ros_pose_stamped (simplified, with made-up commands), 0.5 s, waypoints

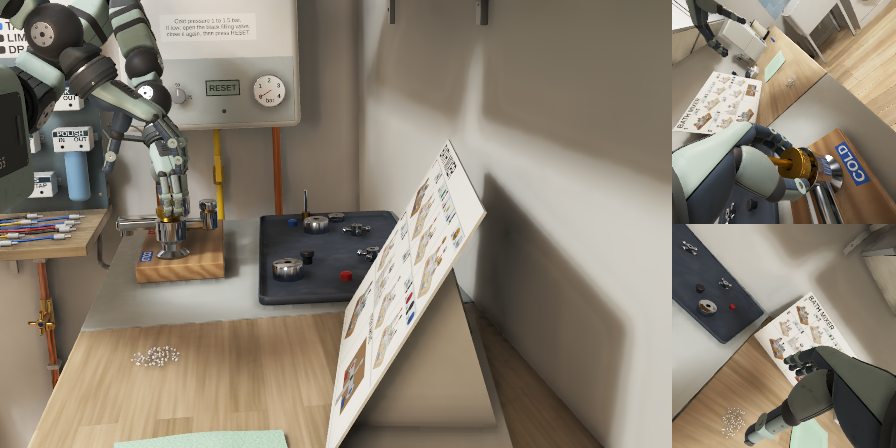R 402 -210 248, 0 0 -100, 100 0 0, 81, tips 13 -10 103, 18 89 104, 3 90 105, -11 90 102. L 360 83 120, 3 1 -100, -44 90 0, 39, tips 12 -13 105, 20 -64 105, 5 -65 106, -9 -34 55. Base. Camera 663 -1212 433, -1 97 -26, 100 0 -2
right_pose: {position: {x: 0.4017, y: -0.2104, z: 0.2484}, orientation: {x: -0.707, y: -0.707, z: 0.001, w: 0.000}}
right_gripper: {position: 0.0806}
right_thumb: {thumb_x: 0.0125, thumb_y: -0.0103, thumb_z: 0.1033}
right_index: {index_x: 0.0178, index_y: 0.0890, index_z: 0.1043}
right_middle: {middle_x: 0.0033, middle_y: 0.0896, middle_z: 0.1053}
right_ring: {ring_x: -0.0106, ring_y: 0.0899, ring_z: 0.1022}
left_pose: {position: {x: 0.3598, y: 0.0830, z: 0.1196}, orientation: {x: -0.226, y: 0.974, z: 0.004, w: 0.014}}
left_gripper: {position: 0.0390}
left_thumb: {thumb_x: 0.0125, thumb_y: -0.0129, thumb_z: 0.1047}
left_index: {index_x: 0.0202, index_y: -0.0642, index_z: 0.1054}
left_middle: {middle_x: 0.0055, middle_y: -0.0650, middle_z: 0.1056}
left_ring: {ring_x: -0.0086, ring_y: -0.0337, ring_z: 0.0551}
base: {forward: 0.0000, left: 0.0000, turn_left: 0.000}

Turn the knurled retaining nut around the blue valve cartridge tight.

right_pose: {position: {x: 0.4021, y: -0.2098, z: 0.2484}, orientation: {x: -0.707, y: -0.707, z: 0.000, w: 0.000}}
left_pose: {position: {x: 0.3613, y: 0.0843, z: 0.1183}, orientation: {x: 0.219, y: 0.975, z: 0.013, w: 0.014}}
left_gripper: {position: 0.0219}
left_thumb: {thumb_x: 0.0135, thumb_y: -0.0291, thumb_z: 0.1015}
left_index: {index_x: 0.0190, index_y: -0.0569, index_z: 0.1043}
left_middle: {middle_x: 0.0054, middle_y: -0.0575, middle_z: 0.1034}
left_ring: {ring_x: -0.0086, ring_y: -0.0337, ring_z: 0.0519}
base: {forward: -0.0001, left: 0.0001, turn_left: 0.001}
